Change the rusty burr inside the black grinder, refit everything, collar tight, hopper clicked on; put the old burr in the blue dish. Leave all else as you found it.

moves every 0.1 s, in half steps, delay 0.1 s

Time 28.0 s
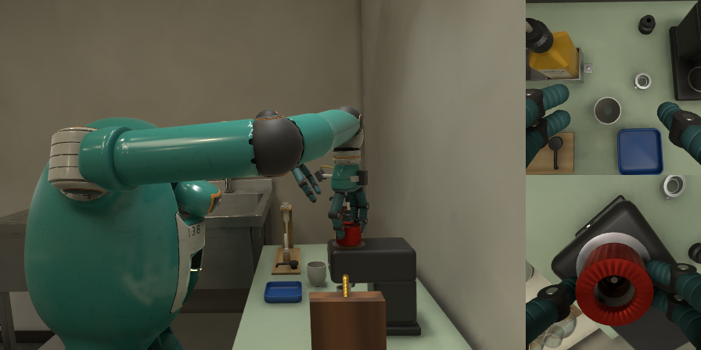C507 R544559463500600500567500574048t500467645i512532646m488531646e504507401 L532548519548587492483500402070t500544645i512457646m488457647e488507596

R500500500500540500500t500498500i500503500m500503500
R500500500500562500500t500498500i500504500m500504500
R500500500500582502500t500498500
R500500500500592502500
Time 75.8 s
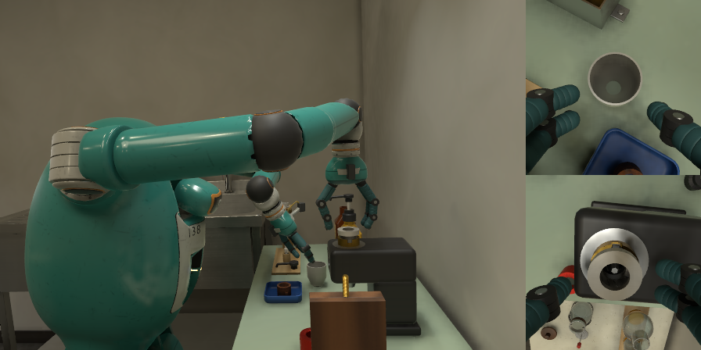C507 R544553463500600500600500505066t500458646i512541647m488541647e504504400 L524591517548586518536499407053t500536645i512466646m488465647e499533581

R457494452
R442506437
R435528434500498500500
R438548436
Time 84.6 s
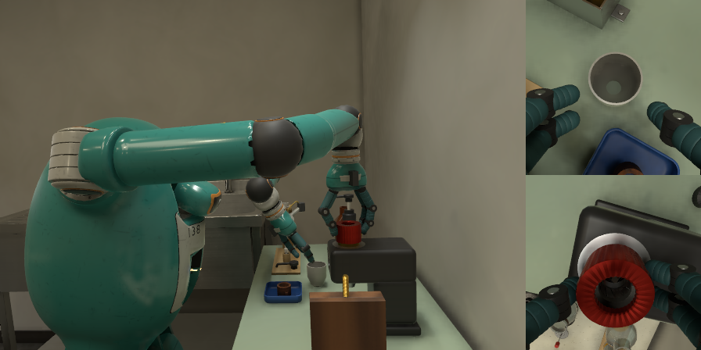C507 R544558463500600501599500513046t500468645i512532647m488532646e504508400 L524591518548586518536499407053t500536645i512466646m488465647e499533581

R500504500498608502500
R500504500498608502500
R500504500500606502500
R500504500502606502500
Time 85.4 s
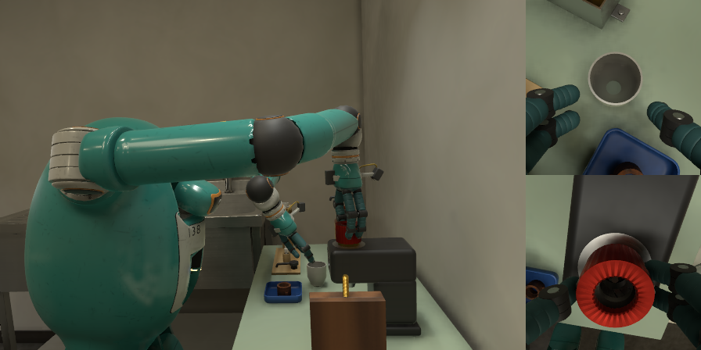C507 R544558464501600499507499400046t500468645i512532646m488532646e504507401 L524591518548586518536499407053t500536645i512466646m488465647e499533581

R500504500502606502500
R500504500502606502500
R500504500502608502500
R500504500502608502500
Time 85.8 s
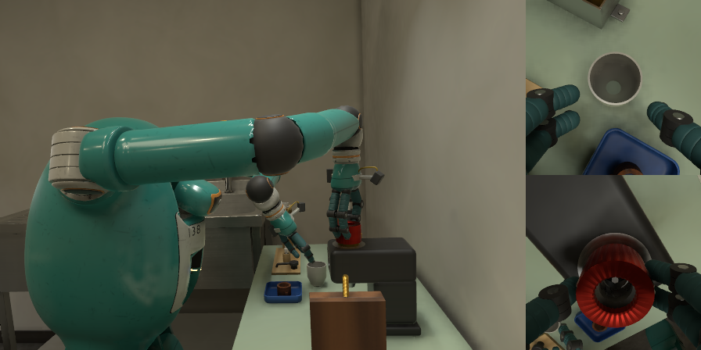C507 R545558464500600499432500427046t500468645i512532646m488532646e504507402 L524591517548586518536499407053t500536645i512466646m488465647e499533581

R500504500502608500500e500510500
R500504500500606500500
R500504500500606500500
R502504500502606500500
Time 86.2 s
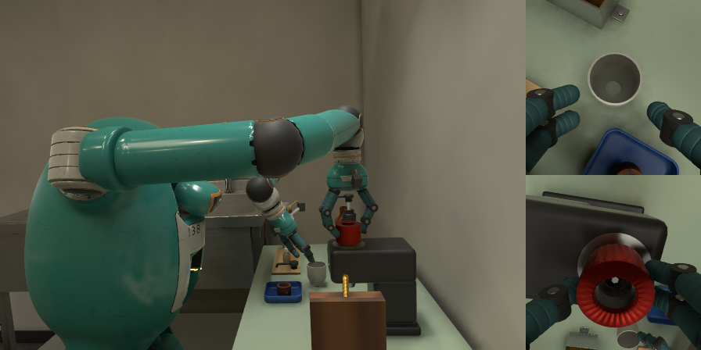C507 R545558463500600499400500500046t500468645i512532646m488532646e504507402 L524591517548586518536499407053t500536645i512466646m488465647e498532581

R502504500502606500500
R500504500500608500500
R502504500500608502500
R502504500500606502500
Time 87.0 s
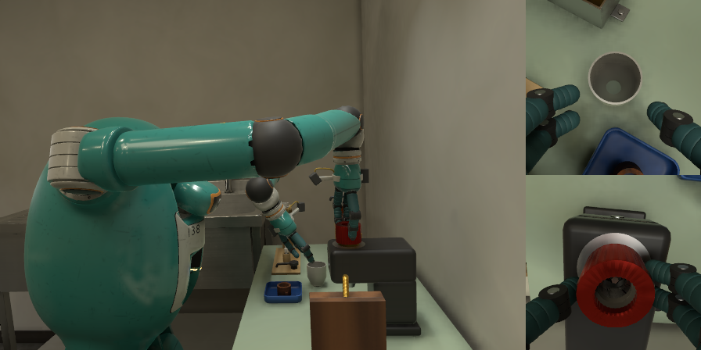C507 R544559463499600500505500600046t500468645i512532647m488532646e504508401 L523591517548586518536499407053t500536645i512466646m488465647e498533581

R502504500500522500500
hold
hold
R502500500
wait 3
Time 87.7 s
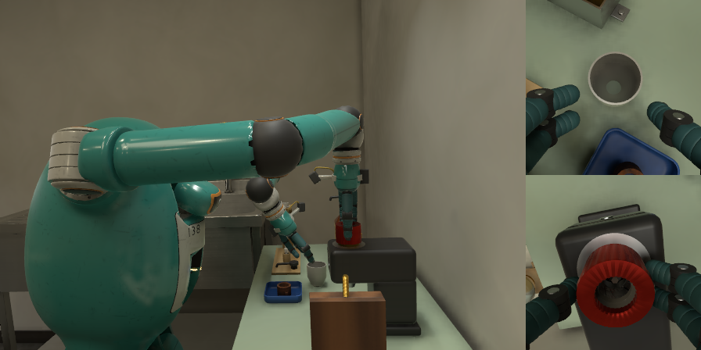C507 R544558463500600500523500597046t500468645i512532647m488532646e504507401 L524591517548586518536499407053t500536645i512466646m488465647e499533581

R500500500
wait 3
Rt500533487i500472491m500472491
R502502500500496500500t500517496i500486497m500486497
R502504500500490500500t500499500i500500501m500500501
R502504500500478500500t500499500i500502500m500502500
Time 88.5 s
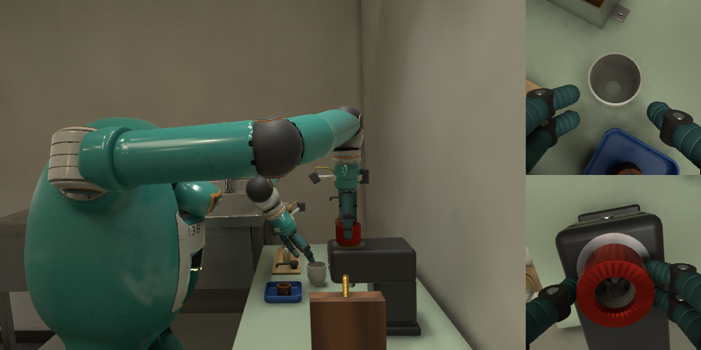C507 R544558463500600500520500598048t500468645i512532647m488532646e504507401 L524591517548586518536499407053t500536645i512466646m488465647e498532581

R502504500500462500500t500498500i500503500m500503500
R502504500500438500500t500497500i500503500m500503500
R500502502500418498500t500497500i500503500m500503500
R498498502500406498500
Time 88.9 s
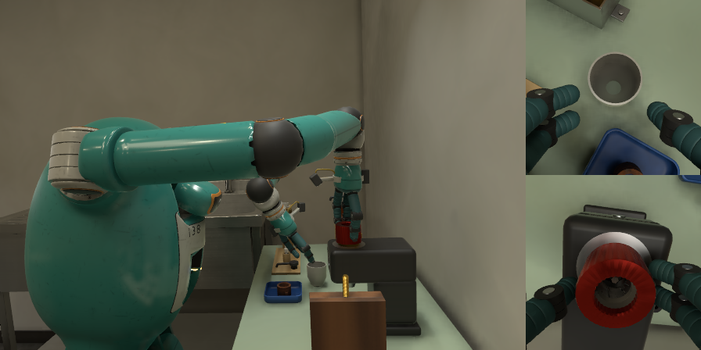C507 R545559463499600500483500599054t500464645i512536647m488536647e504508401 L524591517548586518536500407053t500536645i512466646m488465647e498533581

R498498500500402498500
R500500500500400500500t500499500
R500500500498400500500
R500500500500398498500t500499500
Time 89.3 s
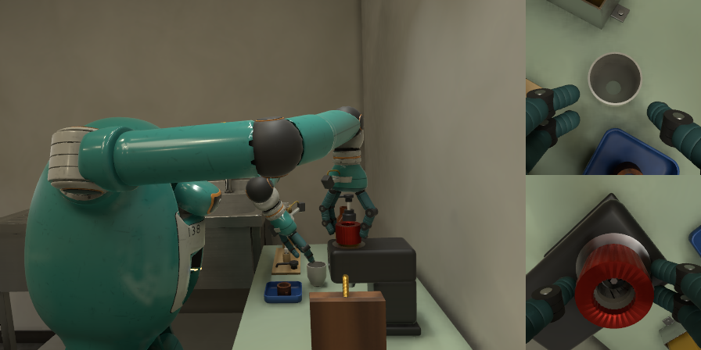C507 R544559463499600500421500561058t500462645i512537647m488537647e504507401 L524591517548586518536499407053t500536645i512466646m488465647e498533581

R500500500500400498500
R500500500500400498500
R500500500500400498500
R500500500500400500500
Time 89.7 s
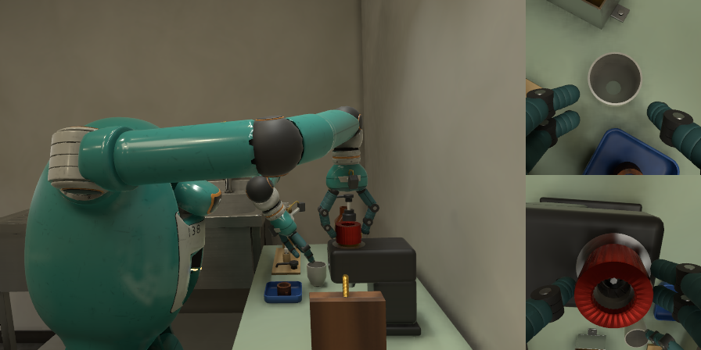C507 R544559463500600500401500488058t500462645i512537647m488537647e504507401 L524591517548586518536499407053t500536645i512466646m488465647e498533581

R500500500500398500500
R500500500500400498500
R500500500500400498500
R500500500500400500500
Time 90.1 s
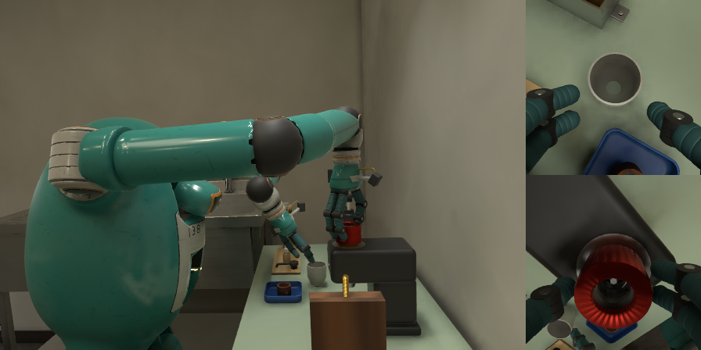C507 R544559463501600500437500422058t500462645i512537647m488537647e504507401 L524591517548586518536499407053t500536645i512466646m488465647e498533581

R500500500500400500500
R500500500500398498500
R500500500500398498500
R500500500500400500500
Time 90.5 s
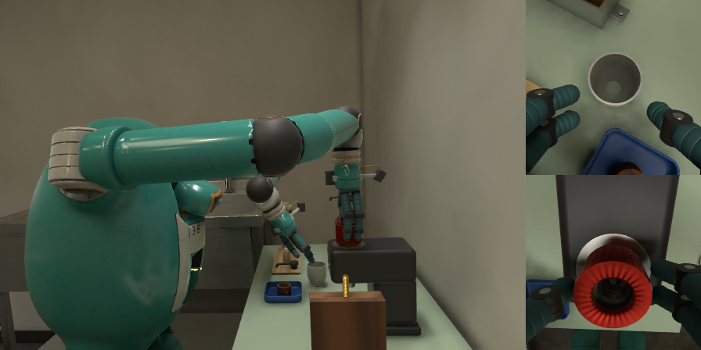C507 R544559463501600500509500400058t500462645i512537647m488537647e504507401 L524591517548586518536499407053t500536645i512466646m488465647e498533581

R500500500500400500500
R500500500500400498500
R500500500502400498500
R500500500500400500500
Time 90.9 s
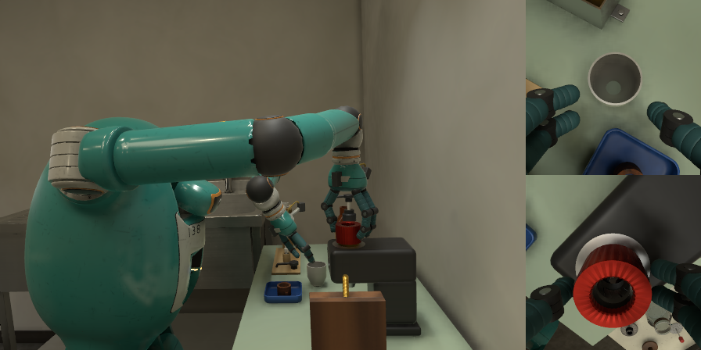C507 R544559463501600500576500435058t500462645i512537647m488537647e504507401 L524591517548586518536499407053t500536645i512466646m488465647e498533581

R500500500500408500500
R500500502500442500500
R500502500500480500500
hold
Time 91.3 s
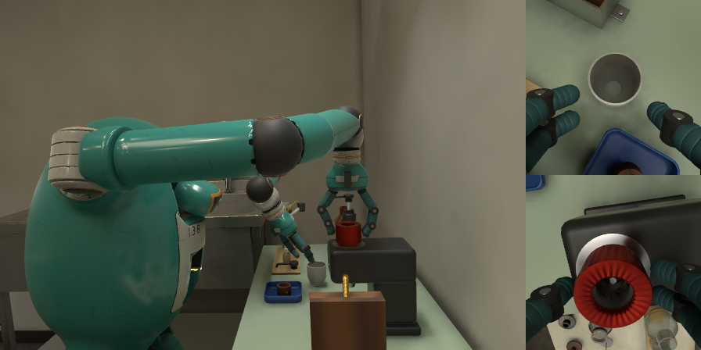C507 R544559463500600500599500484058t500462645i512537647m488537647e504507401 L524591517548586518536499407053t500536645i512466646m488465647e498533581

hold
R500500500500504500500t500504501i500496500m500496500
R500500500500508500500t500512501i500488500m500488500
R500500500500516500500t500505500i500496500m500496500
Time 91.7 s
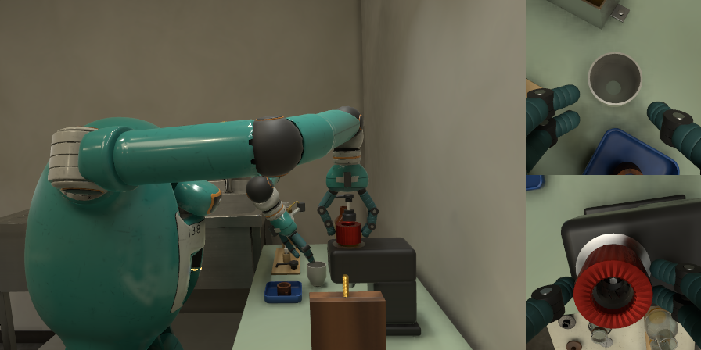C507 R544559463500600500598500482055t500464646i512535647m488536647e504507401 L524591517548586518536499407053t500536645i512466646m488465647e498533581

R502500500500524500500t500508498i500494499m500495499
R502500500500542500500t500521493i500485496m500486496
R500500500500562500500t500534487i500476492m500476493
R500498500500582500500t500534486i500475492m500475492
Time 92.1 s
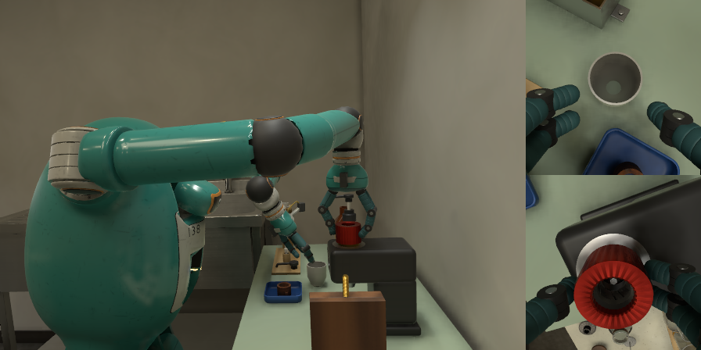C507 R544559463500600500590500457047t500467645i512531647m488531646e504507401 L524591517548586518536499407053t500536645i512466646m488465647e498533581

R502498500500598502500t500536485i500472491m500472491
R502498500500602502500
R502498498500604500500
R502498498500606500500m500473492
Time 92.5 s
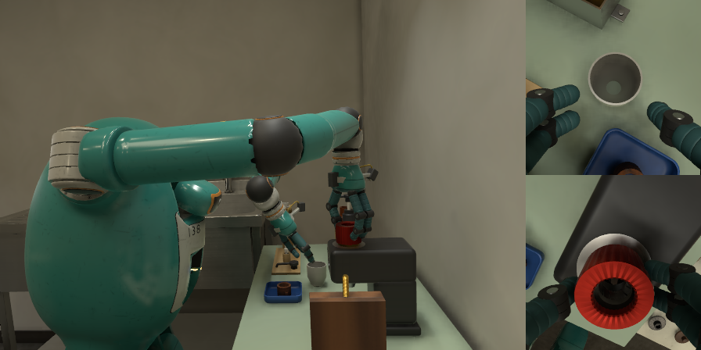C507 R544559463500600500539500408046t500468645i512531646m488531646e504507401 L524591518548586518536499407053t500536645i512466646m488465647e498533581

R502498498500606502500
R500498498500604502500e500506500
R500498498500606502500
R500498498500606502500
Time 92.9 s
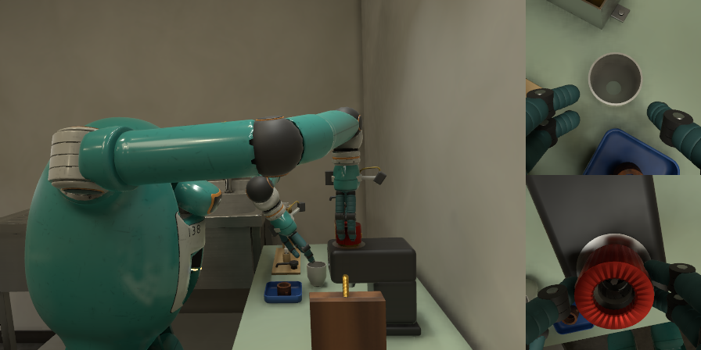C507 R544559463500600499460500408046t500468645i512531646m488531646e504507401 L524591518548586518536499407053t500536645i512466646m488465647e498533581

R500498498500604500500
R500498498500604500500
R500498498500606502500
R500498500500606502500
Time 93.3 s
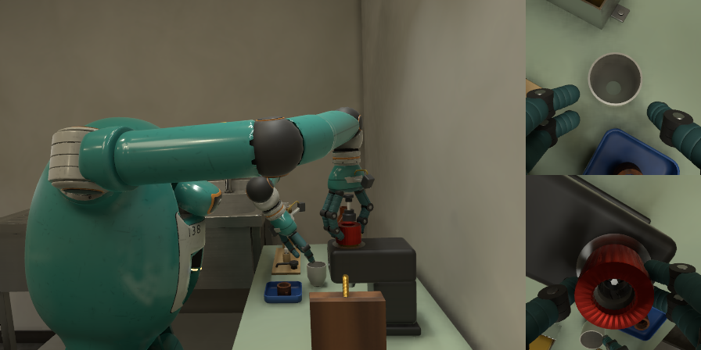C507 R545559463500600499407500464046t500468645i512531646m488531646e504507401 L524591518548586518536499407053t500536645i512466646m488465647e499533581

R500498500500604500500
R498498500500604500500
R498498500500604500500
R500498500500604502500
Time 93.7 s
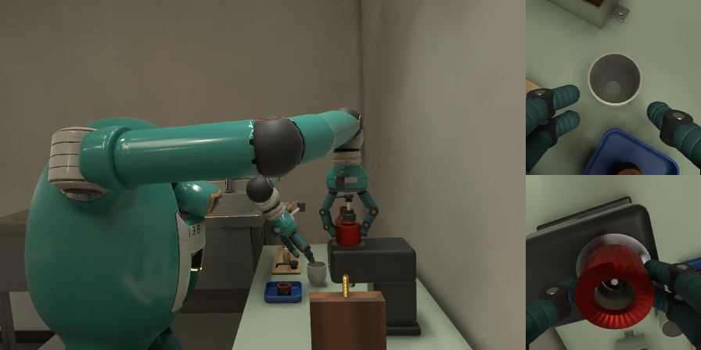C507 R545559463500600499410500543046t500468645i512531646m488531646e504507401 L524591517548586518536499407053t500536645i512466646m488465647e499533581

R500498500502604502500
R500498500500606500500
R500498502500606500500
R500498502500604502500
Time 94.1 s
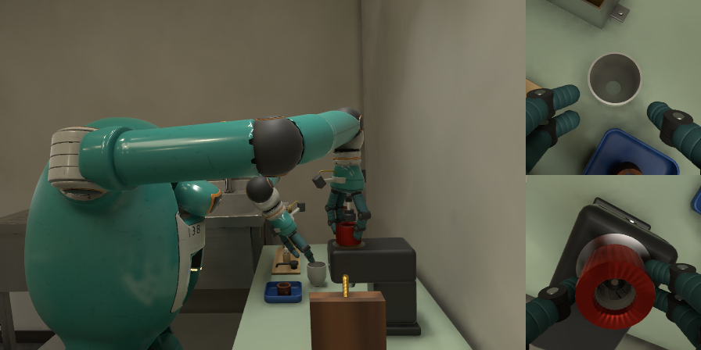C507 R544559463500600499468501595046t500468645i512531646m488531646e504507401 L524591517548586518536499407053t500536645i512466646m488465647e499533581

R500498502502598502500e500506500
R500498502500560500500
R500498502500520500500
hold
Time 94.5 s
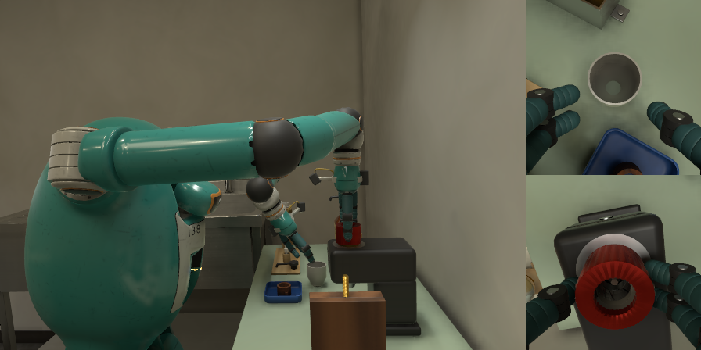C507 R544559463500600500524500597046t500468645i512531646m488531646e504508401 L524591517548586518536499407053t500536645i512466646m488465647e498532581

hold
R500498502500496500500t500519495i500485497m500485497
R500498502500490500500t500499500i500499500m500499500
R500498502500476500500t500499500i500501500m500501500
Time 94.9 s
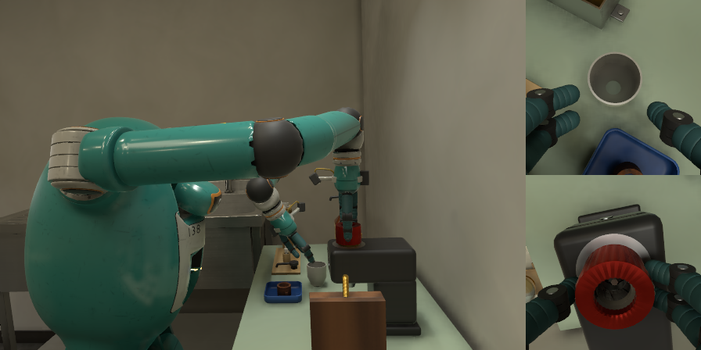C507 R544559463499600500522500597047t500467645i512532647m488532646e504508401 L524591517548586518536499407053t500536645i512466646m488465647e498533581

R500498500500460498500t500498500i500503500m500503500
R500500500500438498500t500498500i500504500m500504500
R500500500500418500500t500498500i500504500m500504500
R500500500500406500500t500498500
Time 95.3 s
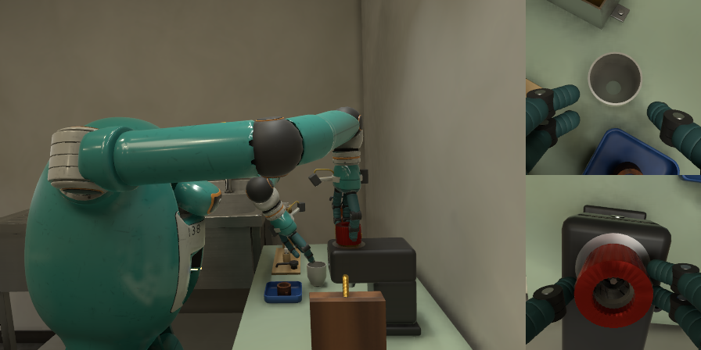C507 R544559463500600500484500599054t500464645i512535647m488535647e504507401 L524591517548586518536499407053t500536645i512466646m488465647e498532581

R500500500500402500500i500502500
R500500500500400498500
R500500500500400498500m500501500
R500500498500400500500
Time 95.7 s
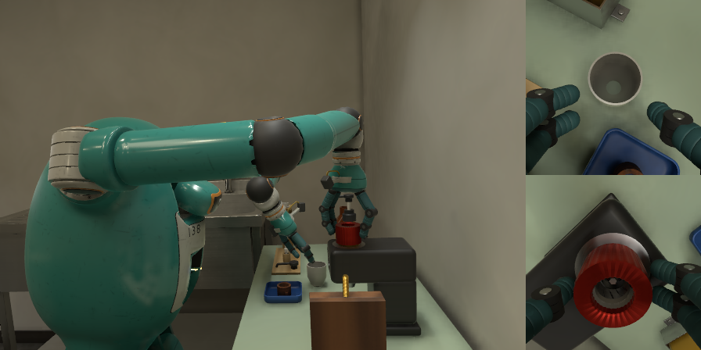C507 R544559463500600500421500561057t500462645i512537647m488537646e504507401 L524591517548586518536499407053t500536645i512466646m488465647e498533581

R500500500500400500500
R500500500500400498500
R500500500500400498500
R500498500500400500500
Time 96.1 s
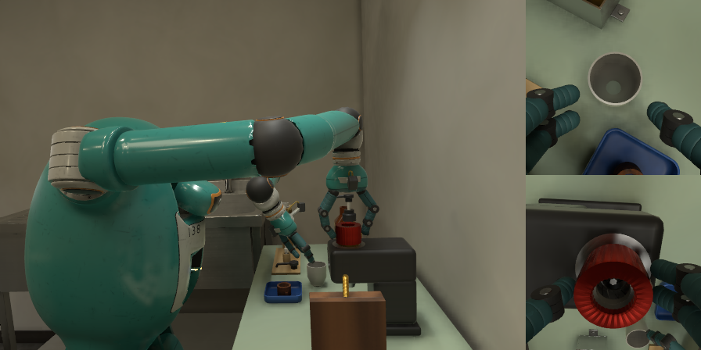C507 R544559463500600499401500490058t500462645i512537647m488537646e504507401 L524591517548586518536499407053t500536645i512466646m488465647e498533581

R500498500500400500500
R500500500500400498500
R500500500502400498500
R500500500500400500500
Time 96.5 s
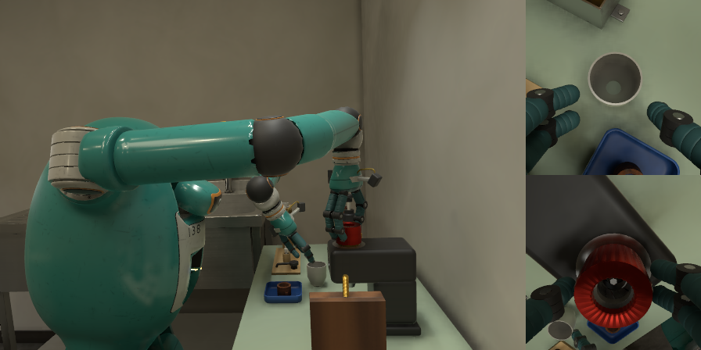C507 R544559463500600499436500423058t500462645i512537647m488537646e504507401 L524591517548586518536499407053t500536645i512466646m488465647e498533581

R500500500500400498500
R500500500500398498500
R500500500500400500500
R500500500500400500500
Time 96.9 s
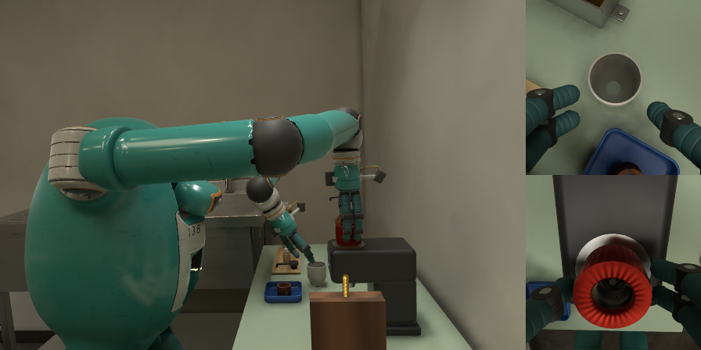C507 R544559463500600500507500400058t500462645i512537647m488537646e504507401 L524591517548586518536499407053t500536645i512466646m488465647e498533581

R500500500500398498500
R500500500500400498500
R500500500500400500500
R500500500500400500500
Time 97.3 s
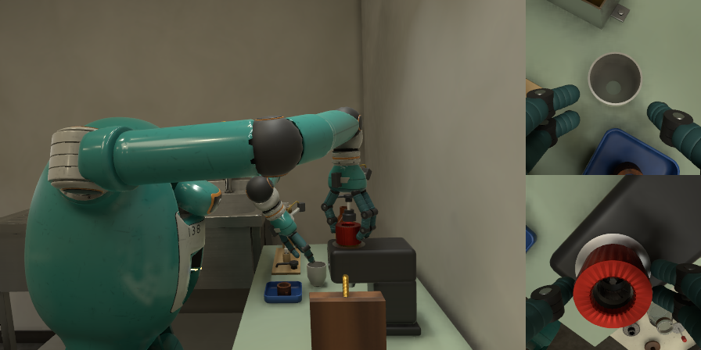C507 R544559463500600500575500434058t500462645i512537647m488537646e504507401 L524591517548586518536499407053t500536645i512466646m488465647e498533581

R500500500502408500500
R500500500500442500500
hold
hold
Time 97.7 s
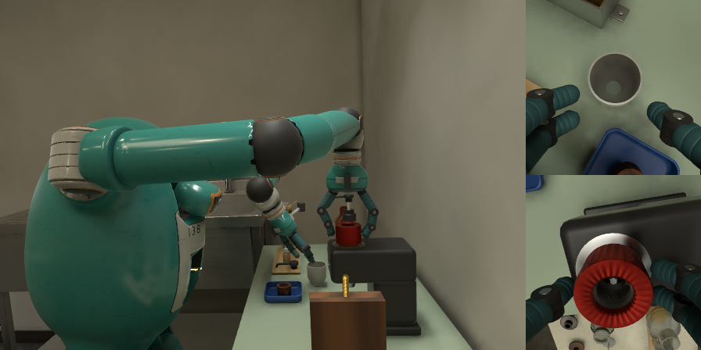C507 R544559463500600500598500482058t500462645i512537647m488537646e504507401 L524591517548586518536499407053t500536645i512466646m488465647e498533581

hold
R500500500502504500500t500508500i500492500m500492500
R500500500502508500500t500512500i500488500m500488500
R500500500500516500500t500501500i500499500m500499500
R502500500500524500500t500509498i500494498m500496499
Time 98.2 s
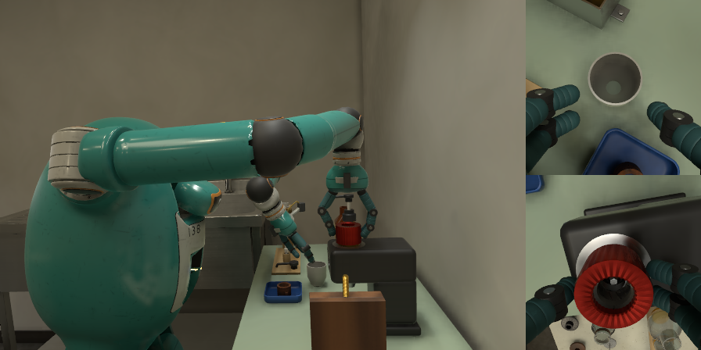C507 R544559463500600501598500479050t500466645i512533647m488532647e504507401 L524591517548586518536499407053t500536645i512466646m488465647e498533581

R502500500500542500500t500523493i500484495m500485496
R500500500500562500500t500535486i500474492m500475492
R502498500500582500500
R502498500500596500500t500536486i500472492m500473492
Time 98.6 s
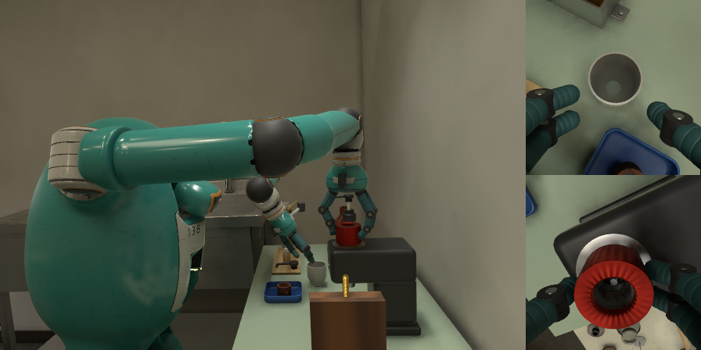C507 R544559463500600501586500449047t500467645i512532646m488531646e504507401 L524591518548586518536499407053t500536645i512466646m488465647e498533581

R502498500500602502500
R502498498500604502500
R502498498500606502500
R502498498500604502500e500506502
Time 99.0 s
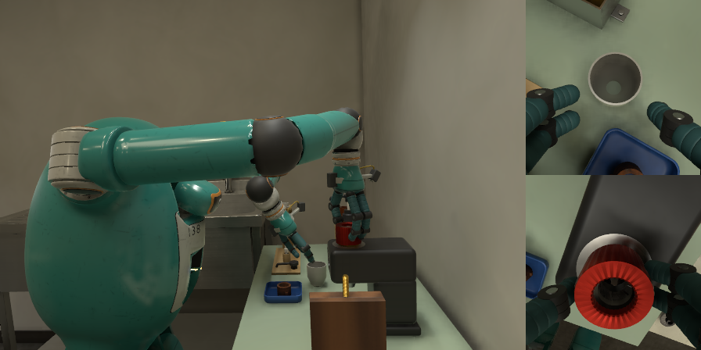C507 R544559463500600500528500404047t500468645i512531646m488531646e504507401 L524591518548586518536499407053t500536645i512466646m488465647e498532581

R500498498500604502500
R500498498500606500500
R500498498500606500500
R500498498500604502500
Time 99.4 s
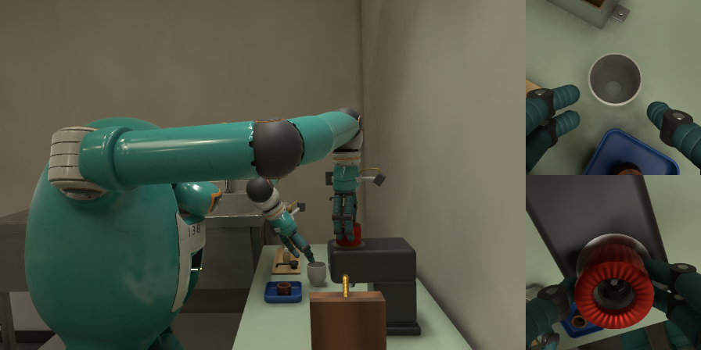C507 R544559463501600500450500413047t500468645i512531646m488531646e504508401 L524591518548586518536499407053t500536645i512466646m488465647e498532581

R500498498500602502500
R500498498500604502500
R500498500500604502500
R500498500500604502500
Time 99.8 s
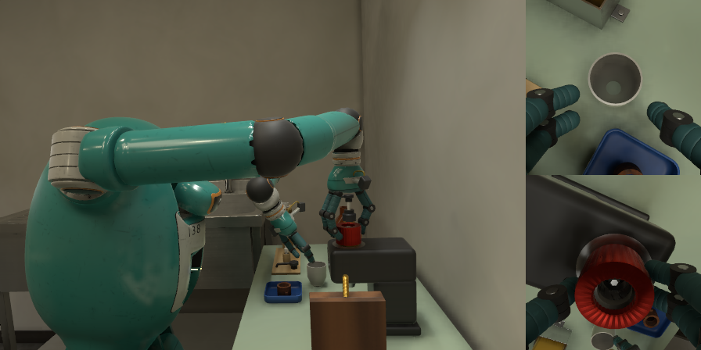C507 R545559463500600499403500475047t500468645i512531646m488531646e504508401 L524591518548586518536499407053t500536645i512466646m488465647e498532581

R498498500500604500500
R498498500500604500500
R498498500500604502500
R498498500500604502500
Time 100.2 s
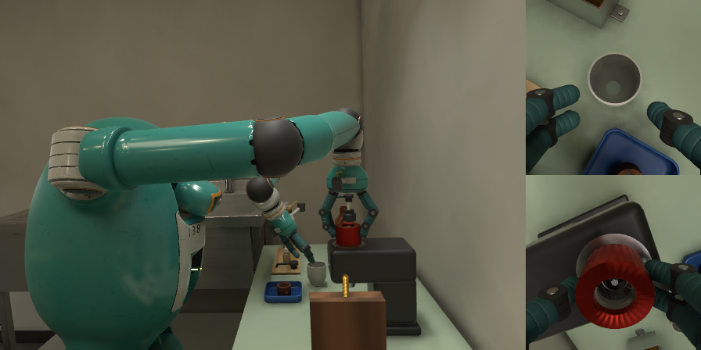C507 R545560463500600499414501552047t500468645i512532646m488531646e504507401 L524591517548586518536499407053t500536645i512466646m488465647e498532581

R500498500500604502500
R500498502502604500500
R500498502500604500500
R500498502500596502500
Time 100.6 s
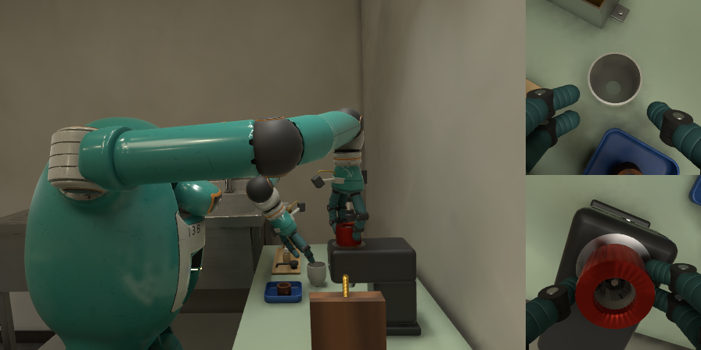C507 R544560463500600500477500597047t500468645i512532646m488531646e504507401 L524591517548586518536499407053t500536645i512466646m488465647e498532581

R500498502502560500500
R500498502502520500500e500508498
hold
hold
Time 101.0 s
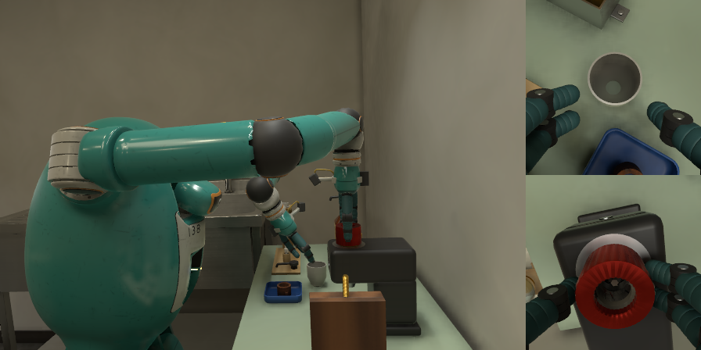C507 R544560463499600500524500597047t500468645i512532646m488531646e504508401 L524591517548586518536499407053t500536645i512466646m488465647e498532581

R500498502500496498500t500527491i500478494m500479494
R500498502500490498500t500510498i500492499m500493499
R500498502502476500500t500499500i500501500m500501500
R500498502502460500500t500498500i500502500m500502500
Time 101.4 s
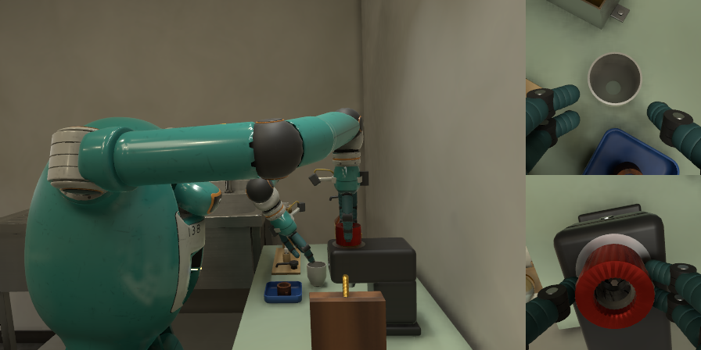C507 R544560463500600499521501598047t500467645i512532647m488532646e504508401 L524591517548586518536499407053t500536645i512466646m488465647e498532581

R500500500500438500500t500498500i500503500m500503500
R500500500500418498500t500498500i500504500m500504500
R500502500500406498500t500498500
R500500500500402500500t500498500
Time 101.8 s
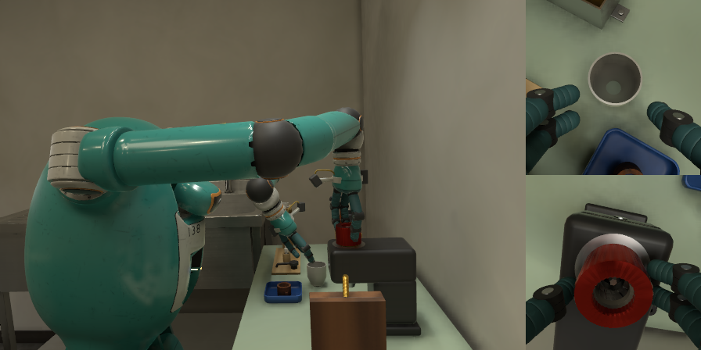C507 R544559463500600500475500597054t500463645i512535647m488535647e504508401 L524591518548586518536499407053t500536645i512466646m488465647e498532581

R500500500500400500500t500499500
R500500500500400498500m500501500
R500500498500400498500
R500500498500400498500
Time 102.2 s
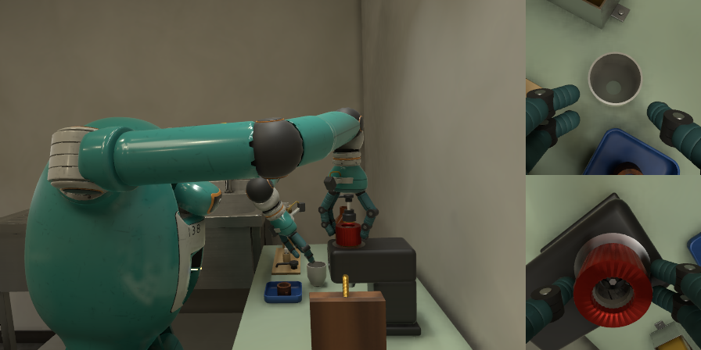C507 R544559463500600500416500554057t500462645i512537647m488536646e504508401 L524591518548586518536499407053t500536645i512466646m488465647e498532581

R500500500500400498500
R500500500500400498500
R500498500500398498500
R500498500500400500500
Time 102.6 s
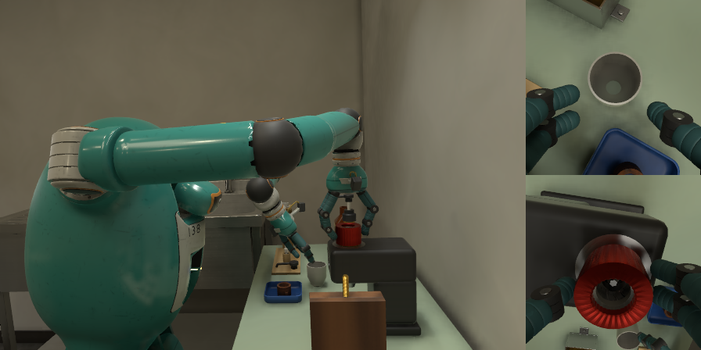C507 R544560463500600500402500480058t500462645i512537647m488537646e504508401 L524591517548586518536499407053t500536645i512466646m488465647e498532581

R500500502500400500500
R500500502500398498500
R500500500500398498500
R500500498500400498500
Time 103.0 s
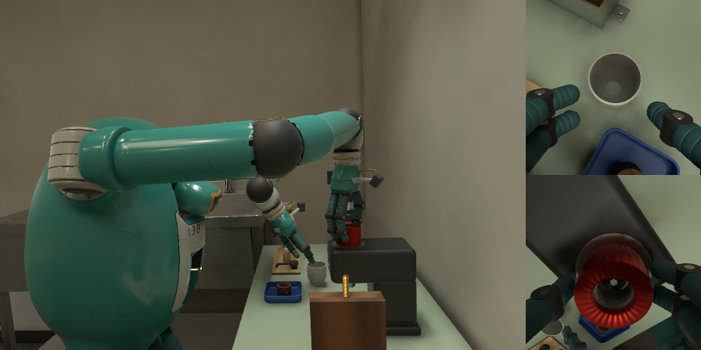C507 R544559463500600500444500417058t500462645i512537647m488537646e504507401 L524591517548586518536499407053t500536645i512466646m488465647e498532581

R500500500500400498500
R500500500500400500500
R500500500500400500500
R500500500500400498500
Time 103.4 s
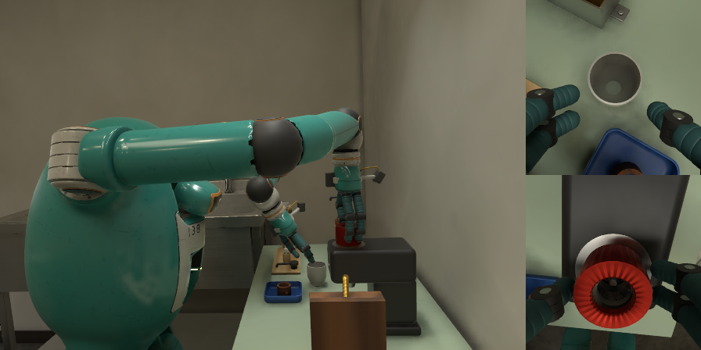C507 R544559463500600500517500401058t500462645i512537647m488537646e504507401 L524591517548586518536499407053t500536645i512466646m488465647e498532581

R500500500500400498500
R500500500500400500500
R500498500500400500500
R502498500502406498500
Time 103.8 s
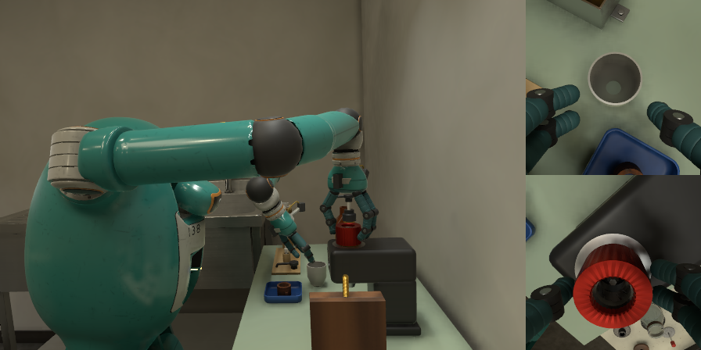C507 R544560463500600500581500441058t500462645i512537647m488537646e504507401 L524591517548586518536499407053t500536645i512466646m488465647e498532581

R502500500502442500500
R500502500500480500500
hold
hold
